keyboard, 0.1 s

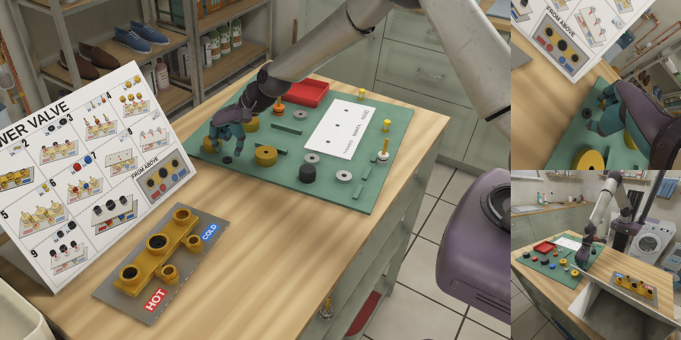R -70 671 882, 0 100 -1, -93 0 36, 20, tips 15 22 125, 15 71 125, 7 43 74, -10 40 66, -21 39 60. Base. Camera 1577, 0 64 77, 100 0 0

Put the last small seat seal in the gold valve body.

> f7 x1
